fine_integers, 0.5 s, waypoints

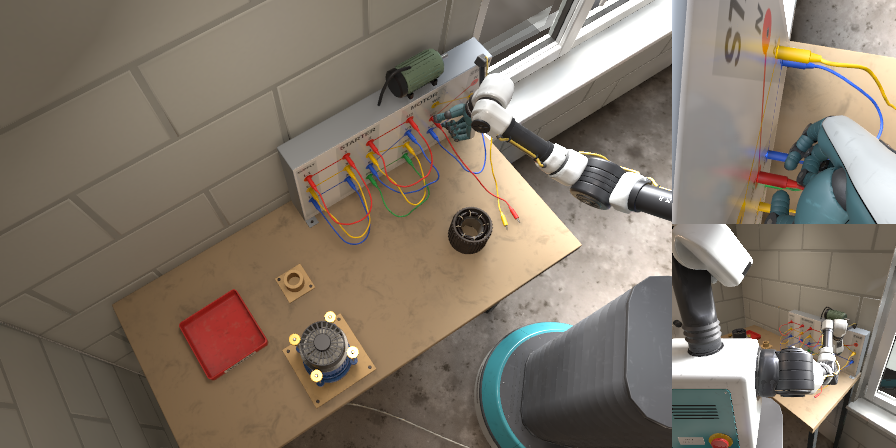R 623 -488 167, 82 13 -56, -51 -30 -81, 11, tips 17 28 106, 17 66 108, 6 43 74, -10 40 66, -21 39 60. Base. Camera 642 347 1418, 13 -37 -92, -97 -23 -5
62260,-48833,16671,-19163,13049,-8965,1140,1690,2819,10597,1735,6595,10772,647,4322,7427,-967,3988,6578,-2114,3858,5964,0,0,0

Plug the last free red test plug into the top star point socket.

53363,-42339,20127,-21055,7966,-7679,1186,1694,2798,10599,1688,6630,10752,645,4330,7447,-972,3977,6573,-2088,3863,5975,15,-13,0
